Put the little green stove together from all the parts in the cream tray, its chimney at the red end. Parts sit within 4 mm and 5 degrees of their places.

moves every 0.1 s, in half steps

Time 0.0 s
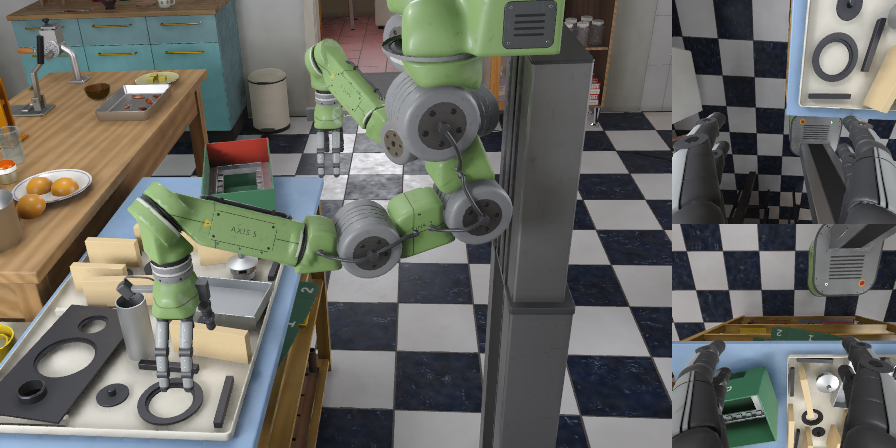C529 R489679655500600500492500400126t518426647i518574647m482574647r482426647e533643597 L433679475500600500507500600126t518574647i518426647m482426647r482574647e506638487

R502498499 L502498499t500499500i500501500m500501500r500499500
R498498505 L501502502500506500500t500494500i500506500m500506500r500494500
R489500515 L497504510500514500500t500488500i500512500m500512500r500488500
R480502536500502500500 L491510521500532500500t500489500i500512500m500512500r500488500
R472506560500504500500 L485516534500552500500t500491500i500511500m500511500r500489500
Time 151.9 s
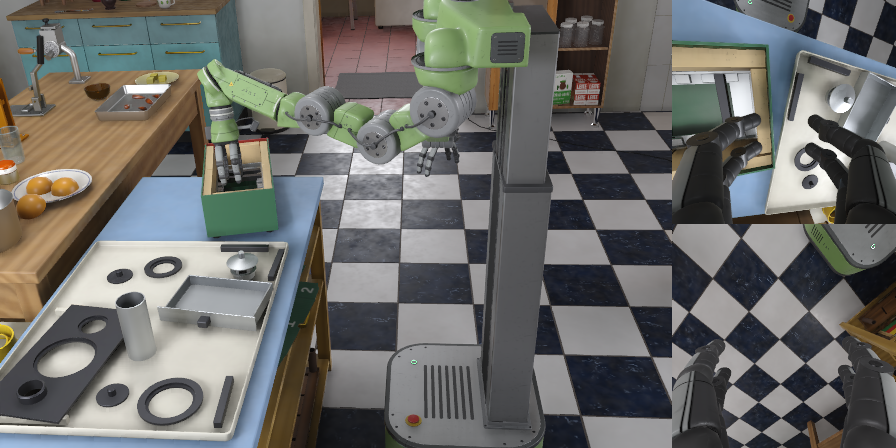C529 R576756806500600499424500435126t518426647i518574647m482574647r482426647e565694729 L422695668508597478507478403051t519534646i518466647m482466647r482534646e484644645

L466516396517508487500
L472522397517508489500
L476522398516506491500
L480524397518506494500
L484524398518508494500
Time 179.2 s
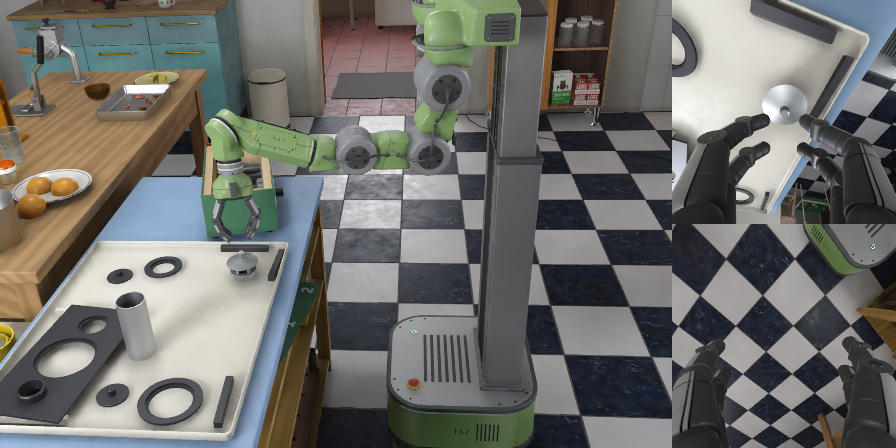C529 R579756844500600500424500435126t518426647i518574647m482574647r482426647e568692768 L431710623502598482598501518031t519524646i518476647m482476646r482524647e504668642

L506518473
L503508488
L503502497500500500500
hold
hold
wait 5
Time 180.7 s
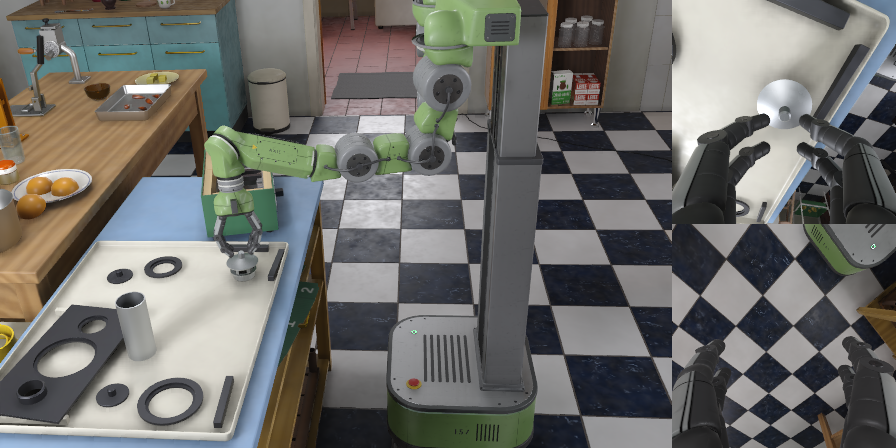C529 R579756844500600500424500435126t518426647i518574647m482574647r482426647e568692768 L432719619504599483598499519031t519524646i518476647m482476646r482524647e505672640

L503528497
L501516496
L503508497
L502502498
hold
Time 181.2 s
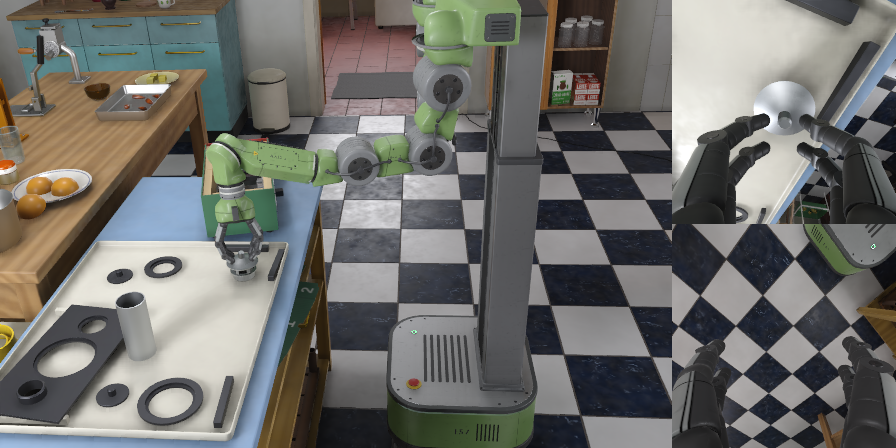C529 R579756844500600500424500435126t518426647i518574647m482574647r482426647e568692768 L432723618503599483598500519031t519524646i518476647m482476646r482524647e505674639

hold
Lt500497500i500503500m500502500r500497500
Lt500495500i500505500m500505500r500495500
hold
Lt500495500i500505500m500505500r500495500
Lt500495500i500505500m500505500r500495500
Lt500495500i500505500m500505500r500495500
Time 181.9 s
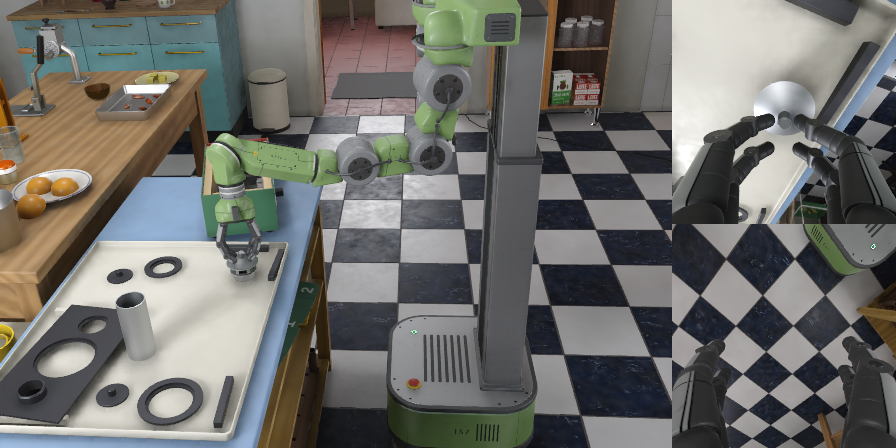C529 R579756844500600500424500435126t518426647i518574647m482574647r482426647e568692768 L432723618503599483598500519018t519517646i518483647m482482646r482518647e505674639

Lt500495500i500505500m500505500r500495500
Lt500495500i500505500m500505500r500495500
Lt500501500i500501500m500505500r500495500
Lt500495498i500507497m500505498r500494498
Lt500485493i500521490m500518491r500482491
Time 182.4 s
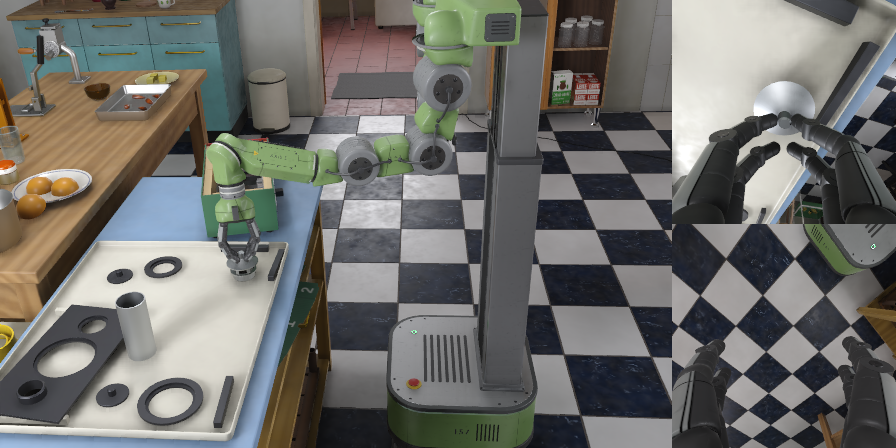C529 R579756844500600500424500435126t518426647i518574647m482574647r482426647e568692768 L432723618503599483598500519013t519515647i518486647m482489646r482510646e505674639

Lt500476488i500532482m500528483r500472483
Lt500475487i500534480m500527483r500473483
Lm500525485
Lr500476485
Lt500477488i500533481m500524486
Lt500478488m500523486
L500496498i500533482r500477486
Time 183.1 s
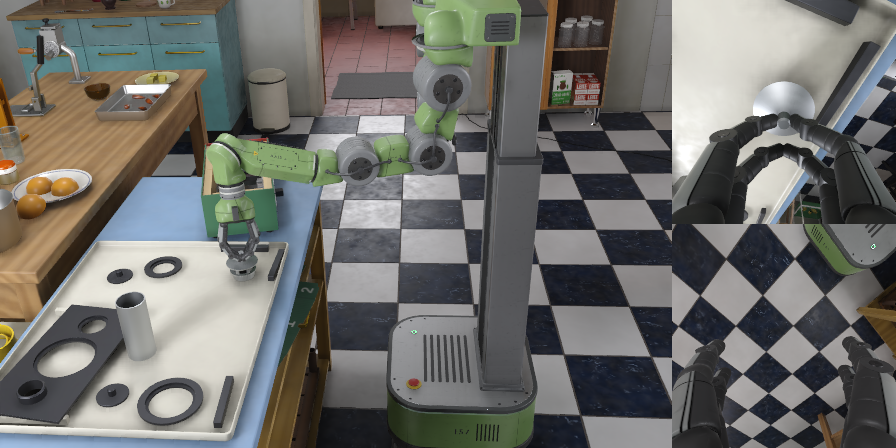C529 R579756844500600500424500435126t518426647i518574647m482574647r482426647e568692768 L432723618503599483598500519009t519512646i518487646m482495643r482505643e505674639

L500486498
L497472495
L483458484
L465450465
L442464442500500502500
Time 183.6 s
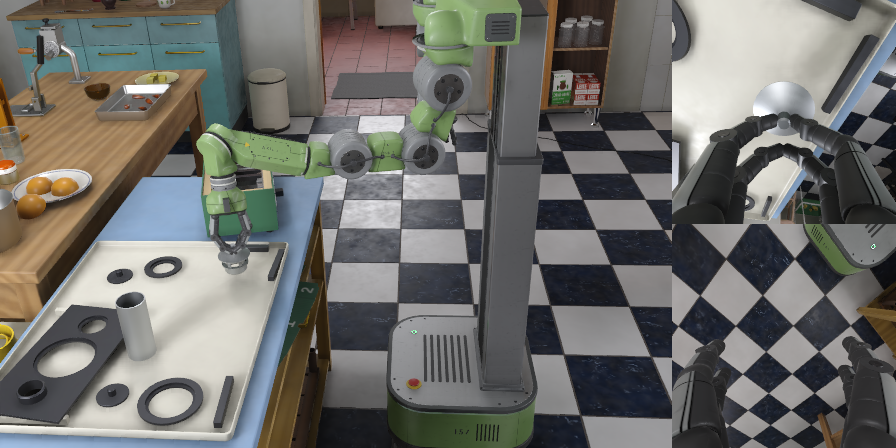C529 R579756844500600499424500435126t518426647i518574647m482574647r482426647e568692768 L427714614503599483598500519009t519512646i518487646m482495643r482505643e501668638

L425484423
L428510420
L440528429
L463540455
L484540478
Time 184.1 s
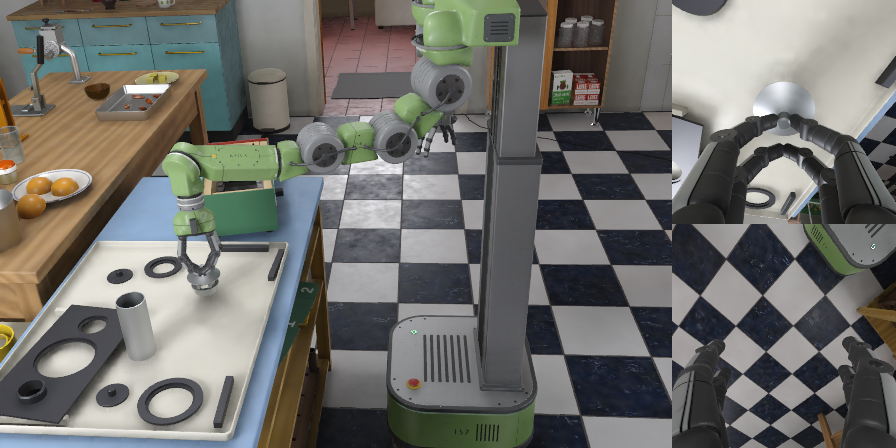C529 R579756844500600500424500435126t518426647i518574647m482574647r482426647e568692768 L412719598504599483598499519009t519512646i518487646m482495643r482505643e485659628

L497530495
L500516500
hold
Lt499479489i500532482m500522487
hold
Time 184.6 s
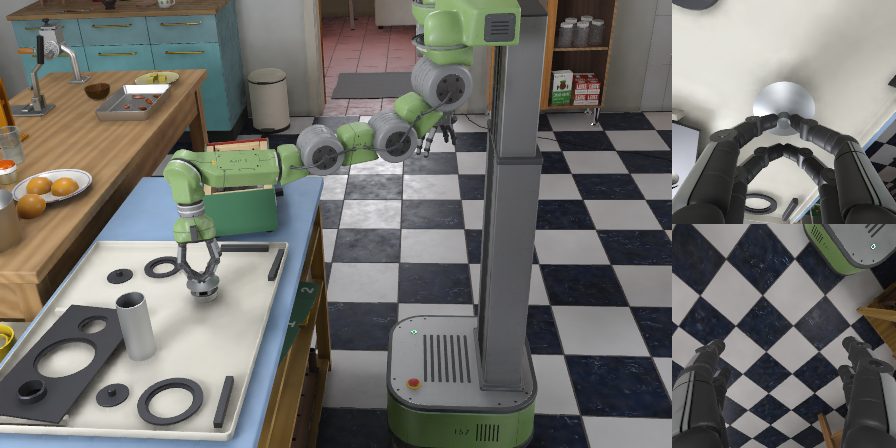C529 R579756844500600500424500435126t518426647i518574647m482574647r482426647e568692768 L411723597503598483598501519009t519512646i518487646m482495643r482505643e484661628

hold
hold
hold
L504498501
hold
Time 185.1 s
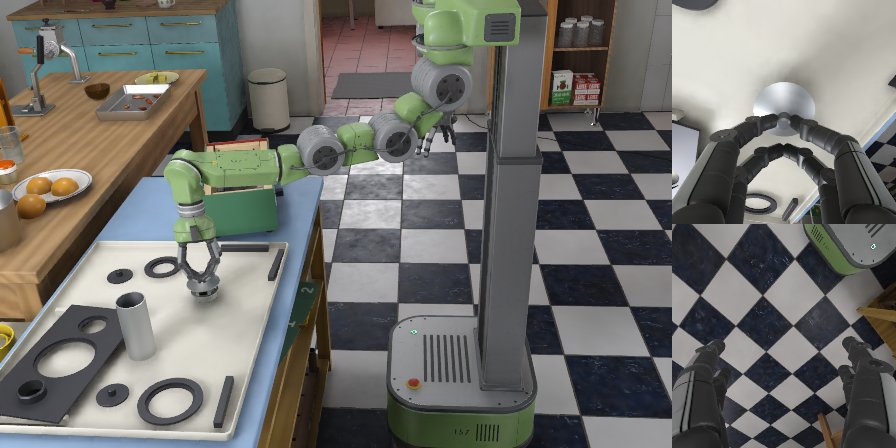C529 R579756844500600500424500435126t518426647i518574647m482574647r482426647e568692768 L411723597503598483598501519009t518512646i518487646m482495643r482505643e485661628

L504500501
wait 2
Lt500484493i500525488m500517491r500483491
Lt500494498i500509497m500506497r500494497
Lt500501500i500499500m500499500r500501500
Lt500501500i500499500m500499500r500501500
Lt500502500i500498500m500499500r500501500
Li500498500m500498500r500502500
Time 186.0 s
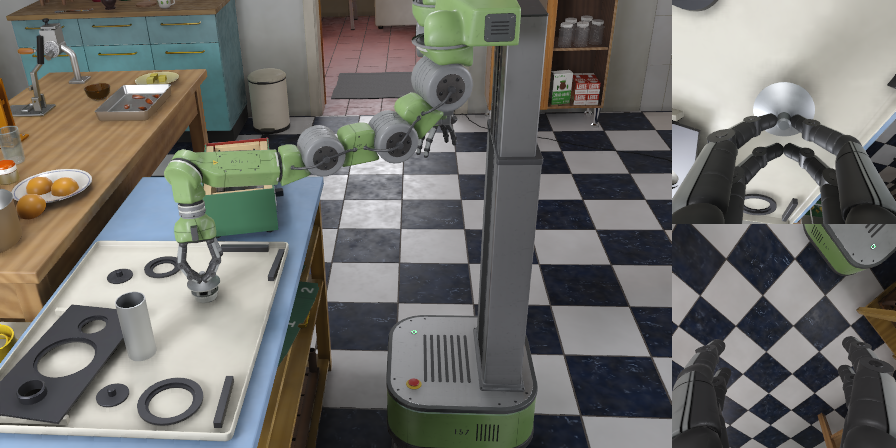C529 R579756844500600500424500435126t518426647i518574647m482574647r482426647e568692768 L412723598503599483598501519014t518515647i518484647m482492644r482507644e485661628

Lt500505499i500495499m500493500r500507500
Lt500509500i500491500m500487502r500513502
Li500493500m500487502r500514502
Lm500490502
Lr500506501
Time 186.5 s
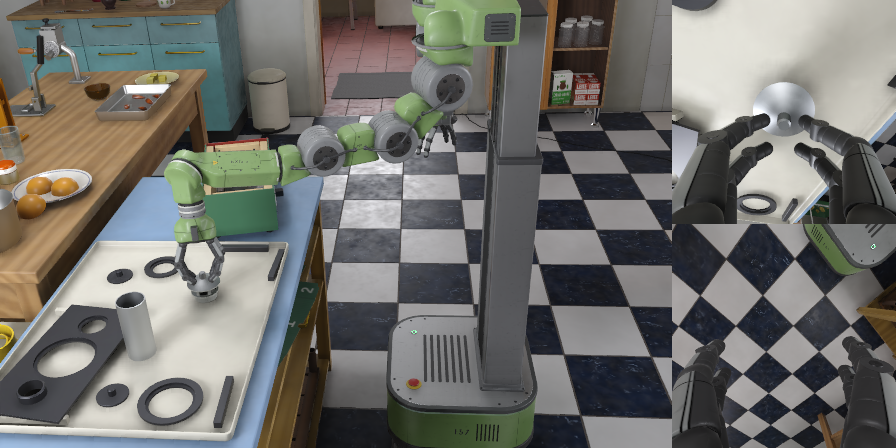C529 R579756844500600500424500435126t518426647i518574647m482574647r482426647e568692768 L412723598503598483598501519031t518524647i518476647m482479646r482521646e485661628

Lm500497501r500503501
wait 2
L502484500t500499500i500501500
L506470501502504500500
L519450508504514501500
L535442516506528499500e535514508
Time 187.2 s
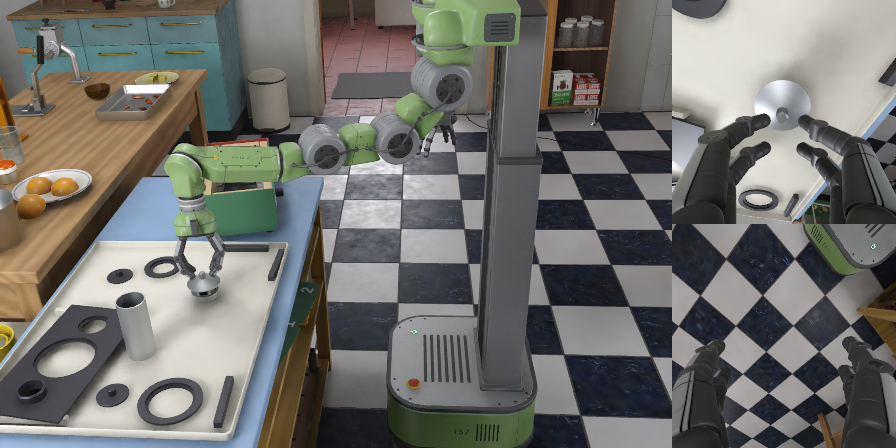C529 R579756844500600500424500435126t518426647i518574647m482574647r482426647e568692768 L413718598502599484599501515030t518523647i518477647m482477646r482523647e486660628

L561452530510550500500e555540512
Re500500500 L583476541515568499500e578554516
L598500547514578501500
L596516546514578503500
L579544539512566503500
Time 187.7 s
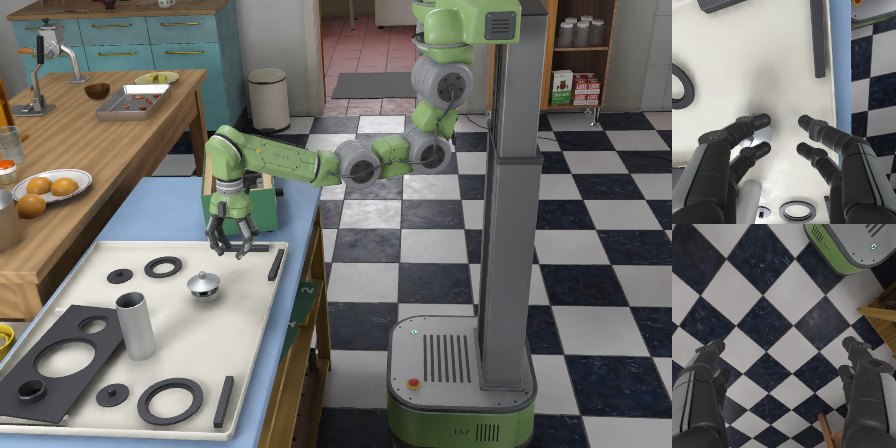C529 R579756844500600500424500435126t518426647i518574647m482574647r482426647e568692768 L432712609493600495591505459030t518523647i518477647m482477646r482523647e507674632

L557566527508550502500
L534570514504530501500
L517558506502514500500
L508534502
L504516499
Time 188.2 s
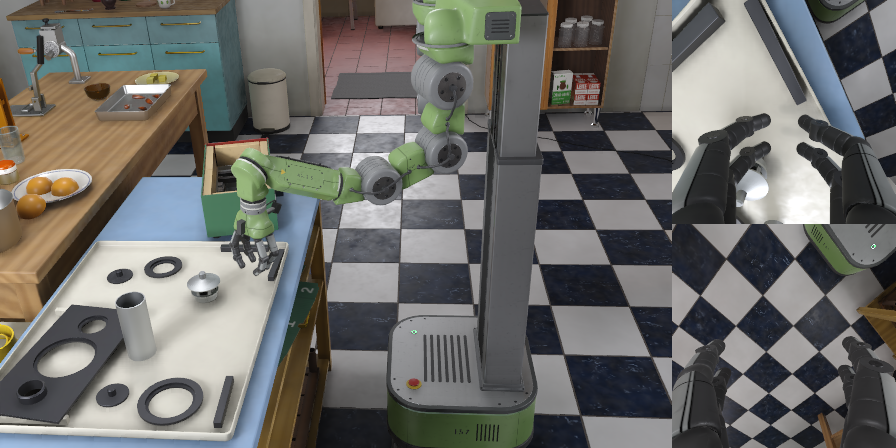C529 R579756844500600500424500435126t518426647i518574647m482574647r482426647e568692768 L440727613491600500578508438030t518523647i518477647m482477646r482523647e517685635

L502504498
hold
hold
hold
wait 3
L502506498
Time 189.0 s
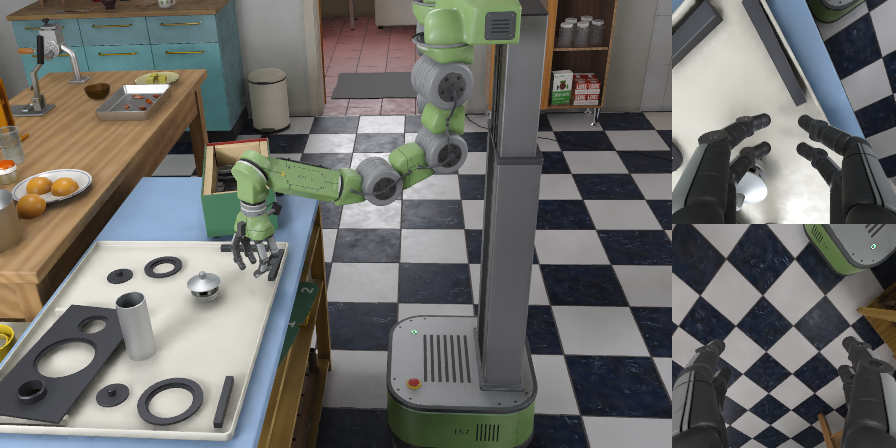C529 R579756844500600500424500435126t518426647i518574647m482574647r482426647e568692768 L440727613491600501578507438030t518523647i518477647m482477646r482523647e517685635

L502516498500502500500
L502528498
L502532498
L502530500500500498500
L502524498
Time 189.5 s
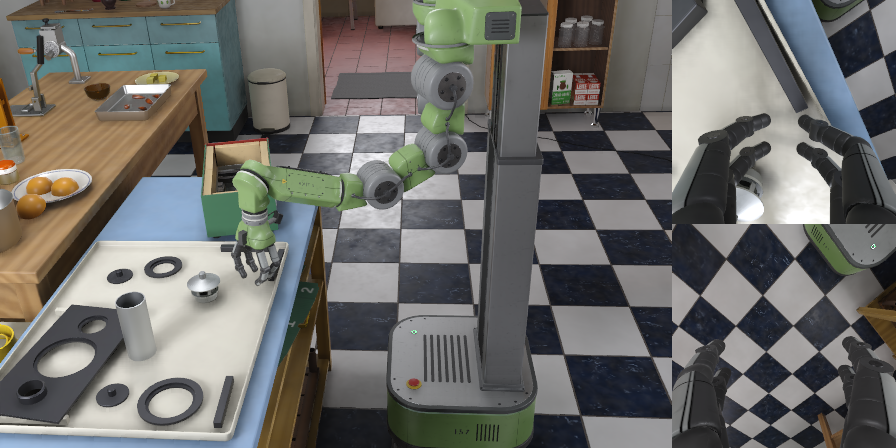C529 R579756844500600500424500435126t518426647i518574647m482574647r482426647e568692768 L441734613492600501577507437030t518523647i518477647m482477646r482523647e518688635

L502514498500500500500
L502508500
L496502507
L493500515
L489498520
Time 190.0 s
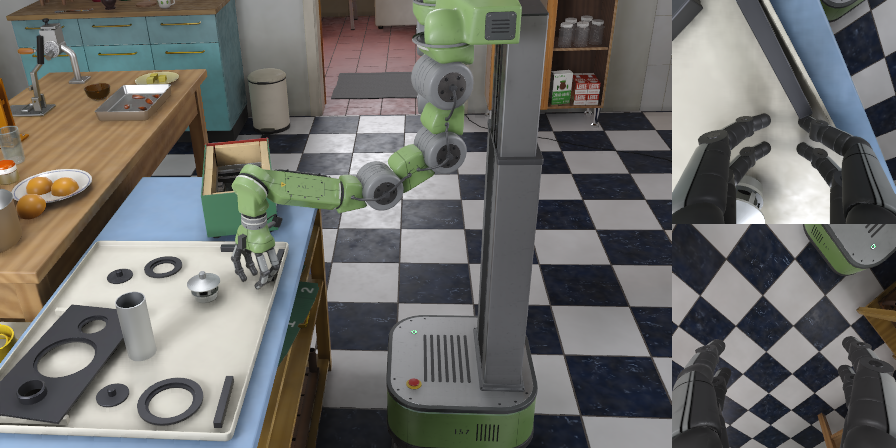C529 R579756844500600500424500435126t518426647i518574647m482574647r482426647e568692768 L440736614492600501577507437030t518523647i518477647m482477646r482523647e517689635

L488498524
L488498524t501500500
L488498524
L488498524
L487498522t500499500
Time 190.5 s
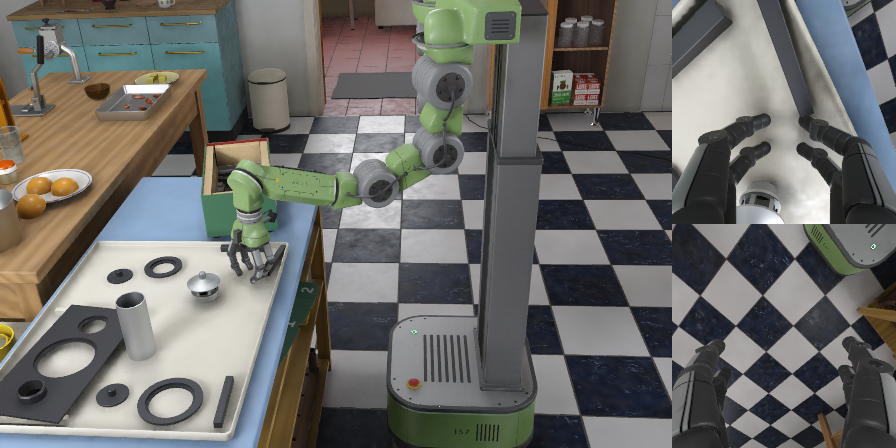C529 R579756844500600500424500435126t518426647i518574647m482574647r482426647e568692768 L436736620492600500577507437030t519523647i518477647m482477646r482523647e515688637

L483498521
L480500518
L478500514
L477500513
L478500516t501498499
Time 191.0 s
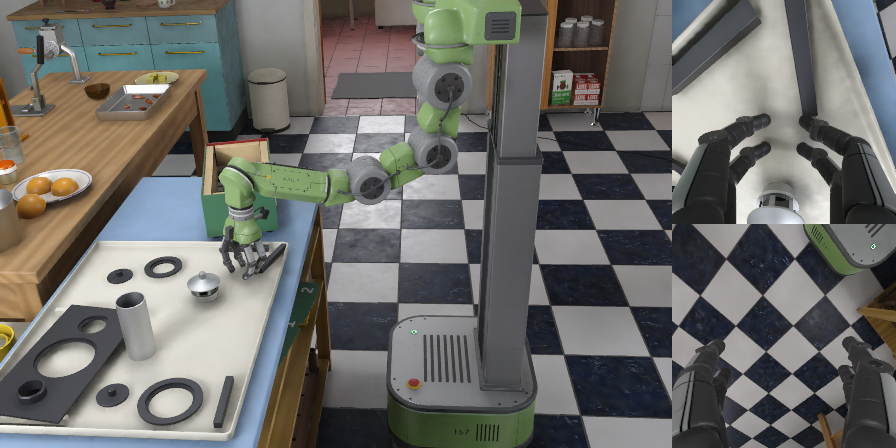C529 R579756844500600500424500435126t518426647i518574647m482574647r482426647e568692768 L431736624492600500577507437031t518524647i518477647m482477646r482523647e511686638

L480498514
L485498511
hold
L498496500
L502492492
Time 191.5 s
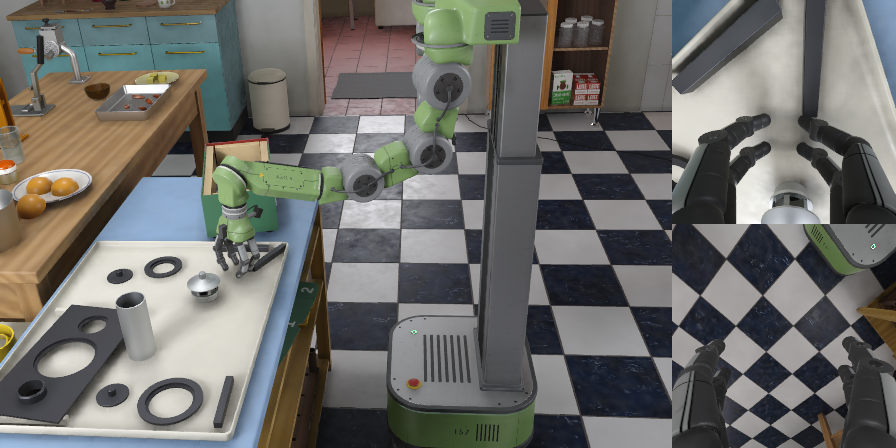C529 R579756844500600500424500435126t518426647i518574647m482574647r482426647e568692768 L427736626492600500577507437029t519523646i518477647m482477646r482523647e508684639

L502484492
L503480495e497500497
L502486498t499501500
L502492498
hold
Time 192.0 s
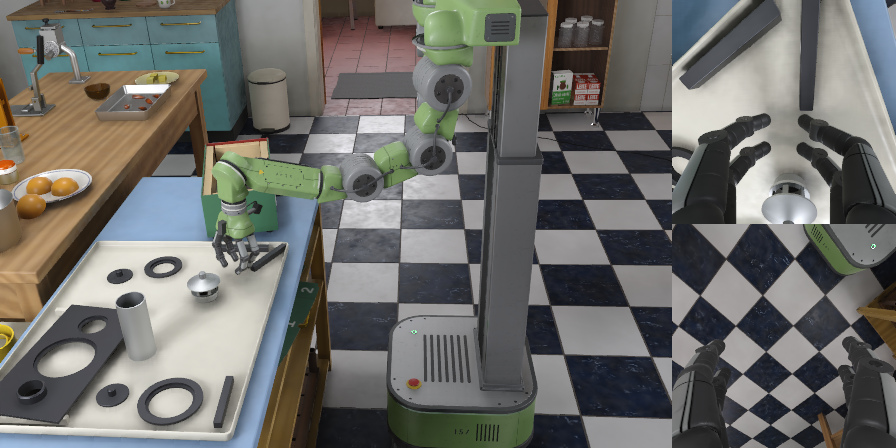C529 R579756844500600500424500435126t518426647i518574647m482574647r482426647e568692768 L427733626492600501577507437029t518523646i518477647m482477646r482523647e507684638

hold
hold
hold
hold
L500500498
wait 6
L502490500
L507482504
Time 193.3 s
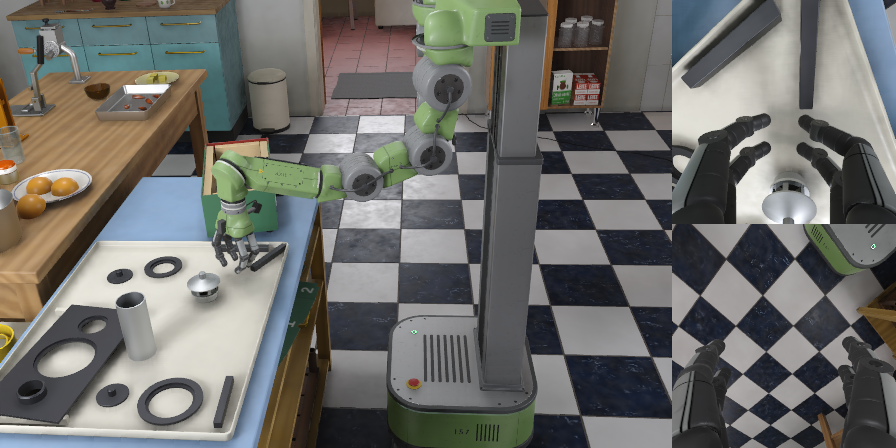C529 R579756844500600500424500435126t518426647i518574647m482574647r482426647e568692768 L427732626492600501577507437030t518523646i518477647m482477646r482523647e507684638

L525474516501498496500
L543474528499496494500
L554478535500494492500
L556488535500494490500
L547494529500494492500
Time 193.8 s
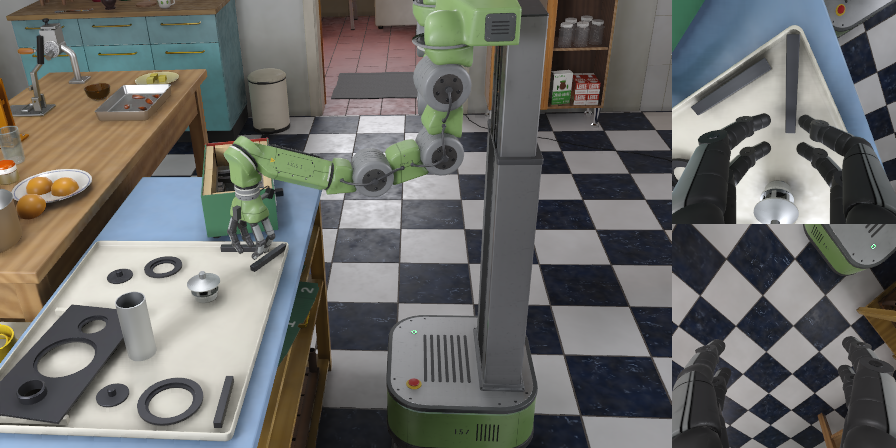C529 R579756844500600500424500435126t518426647i518574647m482574647r482426647e568692768 L438727633497600500580502440030t518523646i518477647m482477646r482523647e513683641

L534496520499496494500
L521498509
L509500504
hold
hold
hold
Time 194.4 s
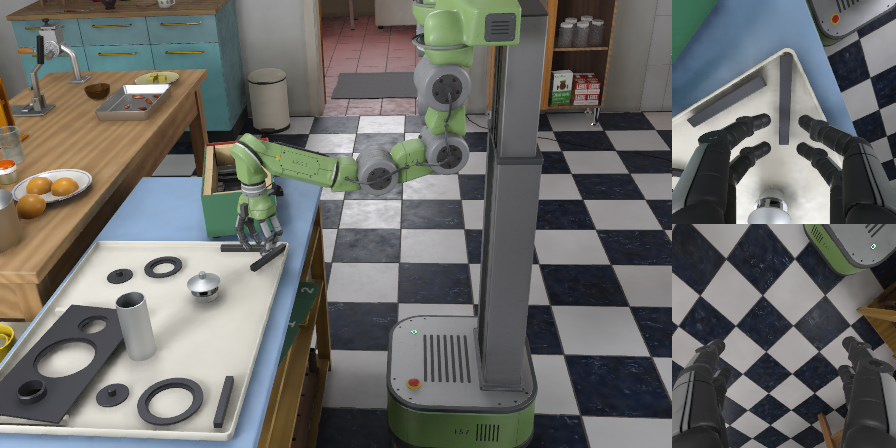C529 R579756844500600500424500435126t518426647i518574647m482574647r482426647e568692768 L442727635499600500581500441030t518523646i518477647m482477646r482523647e517682643

hold
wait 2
L502508498500500498500
L502518498
L502530498
L502536500
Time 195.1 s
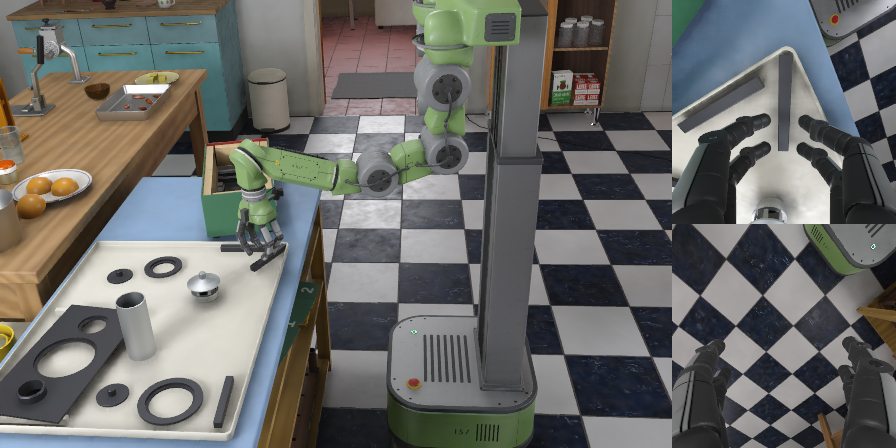C529 R579756844500600500424500435126t518426647i518574647m482574647r482426647e568692768 L442731635501600500581499441030t518523646i518477647m482477646r482523647e517684643

L502534498
L502528498
L502518498
L502508500
hold
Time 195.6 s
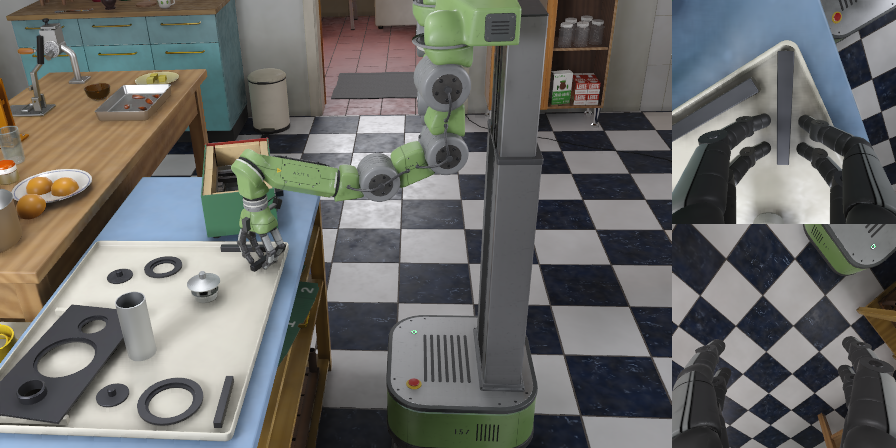C529 R579756844500600500424500435126t518426647i518574647m482574647r482426647e568692768 L442737635500600500581500441030t518523646i518477647m482477646r482523647e517687643

L500500498
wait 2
Lt500498500i500503500m500502500r500497500
Lt500492500i500508500m500508500r500492500
Lt500489500i500512500m500512500r500488500
Lt500494500i500505500m500506500r500495500
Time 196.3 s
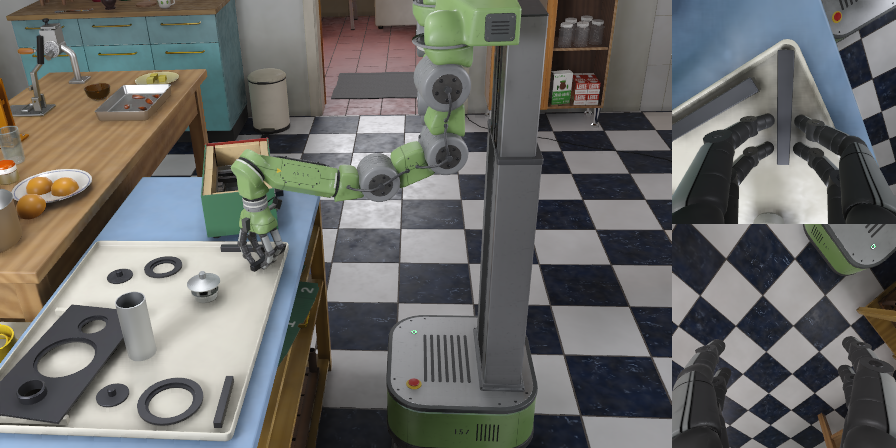C529 R579756844500600500424500435126t518426647i518574647m482574647r482426647e568692768 L442737635500600500581500441017t518517646i518483647m482483647r482517647e517687643

Lt500496498i500508497m500508497r500492497
Lt500491496i500516493m500514493r500485493
Lt500484493i500524488m500522489r500477489
Lm500521490r500477489
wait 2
L502486500
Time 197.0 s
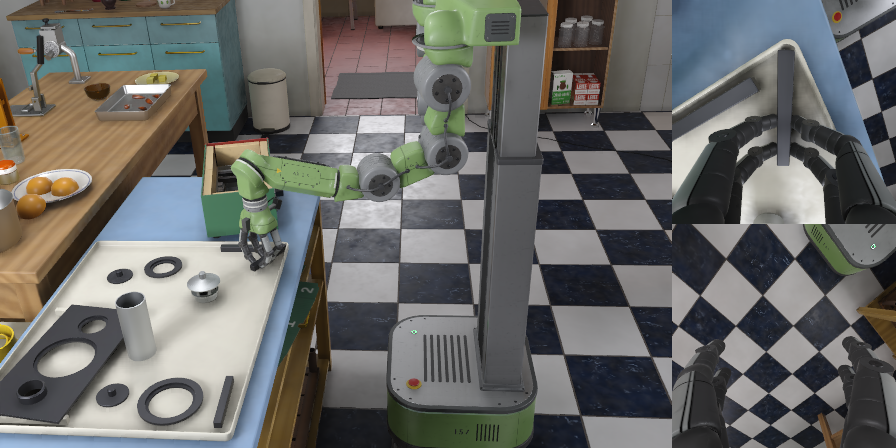C529 R579756844500600500424500435126t518426647i518574647m482574647r482426647e568692768 L442737635500600500581500441010t518513645i518487646m482487645r482513645e517687643

L502470500
L502444500
L502420498
L502396498
L500382498
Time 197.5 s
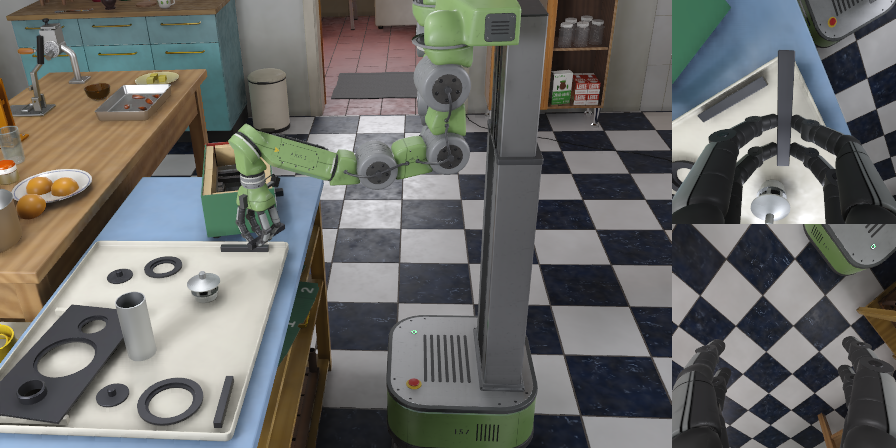C529 R579756844500600500424500435126t518426647i518574647m482574647r482426647e568692768 L442718635500600500581500441010t518513645i518487646m482487645r482513645e516679643

L498378500
L493382505502502498500
L475404519502510498500
L451432536500518498500
L424464563500526500500e427450522
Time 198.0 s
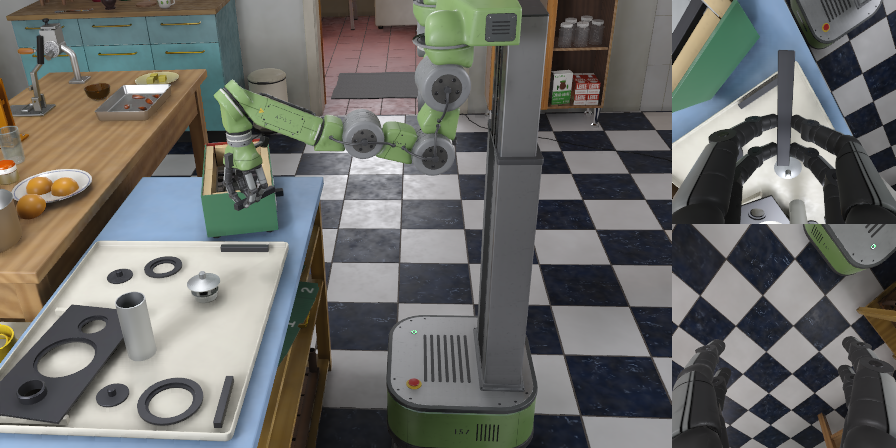C529 R579756844500600500424500435126t518426647i518574647m482574647r482426647e568692768 L435694641501600500576499435010t518513645i518487646m482487645r482513645e509658644

L407484585500534500500e416460534
L409496602500540500500
L421498611502540502500
L438496617501540504500
L456496619501540504500
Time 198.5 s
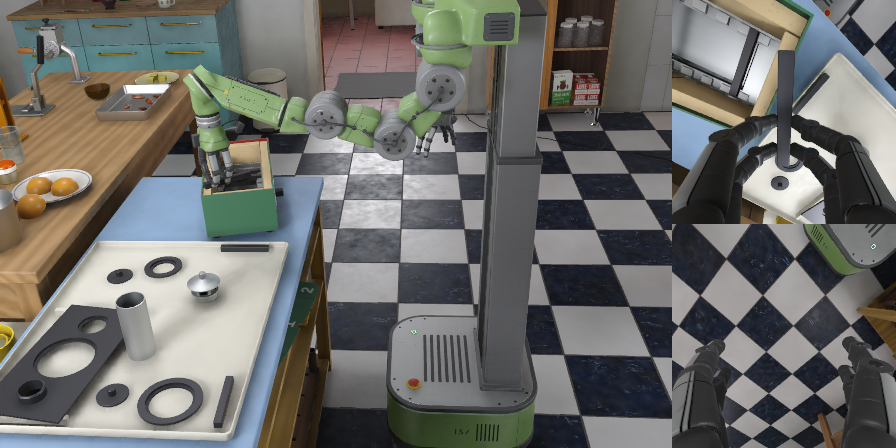C529 R579756844500600500424500435126t518426647i518574647m482574647r482426647e568692768 L414693668502600500549499413010t518513645i518487646m482487645r482513645e489650655

L476498622502542502500
L493500621502540502500
L507504614502538502500
Re500498500 L517512604502536502500e500514553
L520536576502528500500
